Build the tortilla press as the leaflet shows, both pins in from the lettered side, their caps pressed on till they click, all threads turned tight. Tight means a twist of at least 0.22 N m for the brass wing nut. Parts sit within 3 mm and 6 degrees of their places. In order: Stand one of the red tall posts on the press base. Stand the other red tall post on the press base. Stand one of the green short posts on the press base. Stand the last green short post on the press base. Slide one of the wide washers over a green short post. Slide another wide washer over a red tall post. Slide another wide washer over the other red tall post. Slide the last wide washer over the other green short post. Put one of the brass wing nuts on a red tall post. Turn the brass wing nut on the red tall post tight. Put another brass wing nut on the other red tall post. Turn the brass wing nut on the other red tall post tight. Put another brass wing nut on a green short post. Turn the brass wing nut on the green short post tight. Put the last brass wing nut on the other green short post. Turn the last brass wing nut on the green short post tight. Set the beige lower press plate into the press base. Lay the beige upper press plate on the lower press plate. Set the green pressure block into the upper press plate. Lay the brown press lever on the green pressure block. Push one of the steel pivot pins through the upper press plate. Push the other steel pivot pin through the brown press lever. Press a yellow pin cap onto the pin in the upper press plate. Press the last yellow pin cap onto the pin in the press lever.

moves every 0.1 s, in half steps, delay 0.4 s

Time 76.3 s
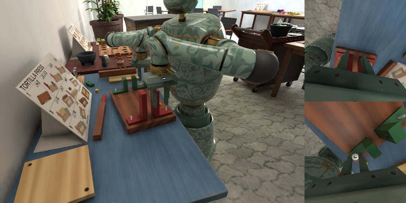C531 R482600482500600500401500512020e434552535 L503586393501600500407500462036e570542368

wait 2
R502502504
R501504508
R501506510
R501506508502498500500
R502508504
R502508502
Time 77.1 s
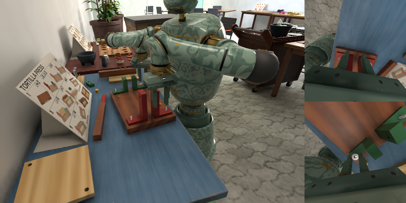C531 R482600482500600499401500512020e434553535 L503586393501600500407500462036e570542368

R502510500
R502510502
R500510502
R500510502
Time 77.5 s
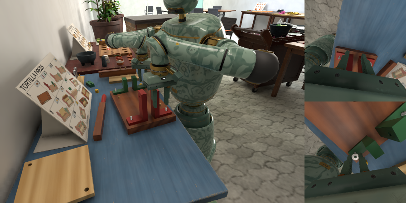C531 R482602483500600500401500511020e434554536 L503586393501600500407500462036e570542368

R500510500
R502510500
R502510500
R500510500
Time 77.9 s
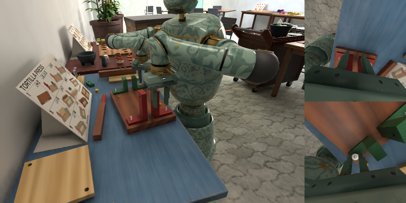C531 R483604483500600500401500511020e434555536 L503586393501600500407500462036e570542368

R500508500
R500508500
hold
hold
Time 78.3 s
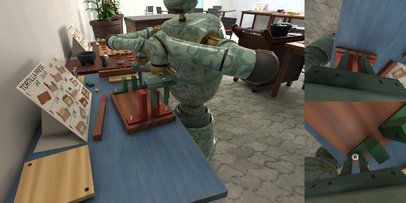C531 R483606483500600500401500511020e434557536 L503586393501600500407500462036e570542368

R500502500500500502512
hold
R502502502500500500500
hold
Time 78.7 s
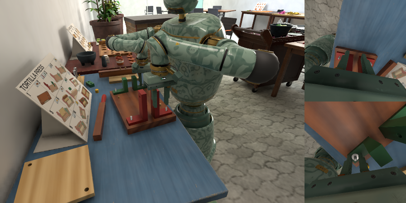C531 R483607483500600500401500511020e434557537 L503586393501600500407500462036e570542368

hold
R502490502
R500474502500502500500
R496446506500510500500
